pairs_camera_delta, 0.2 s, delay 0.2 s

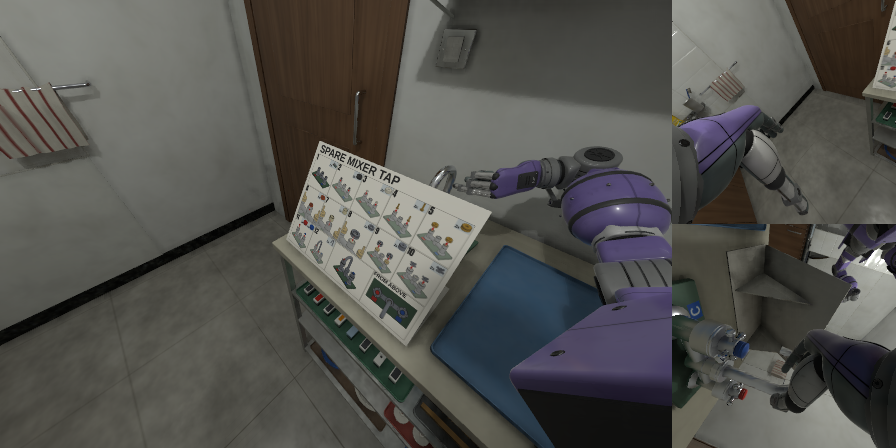R 325 -104 565, -58 -24 78, -79 39 -47, 22, tips 15 21 124, 15 73 126, 6 43 74, -10 40 66. L -396 67 175, 0 75 66, 41 60 -69, 96, tips 15 12 123, 21 -106 124, 4 -106 125, -13 -107 122. Base. Head -24 41. Camera 484, 0 -76 -66

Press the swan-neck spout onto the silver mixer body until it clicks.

R: position x=+34 y=+14 z=-66 rotation rx=+0.0 ry=+6.6 rz=+5.6 grip=+10 thumb thumb_x=+0 thumb_y=-7 thumb_z=+0 index index_x=-1 index_y=+7 index_z=+0 middle middle_x=+0 middle_y=+1 middle_z=+0 ring ring_x=+0 ring_y=+0 ring_z=+0 | L: position x=+0 y=+0 z=+0 | base forward=+0 left=+0 turn_left=+0.0
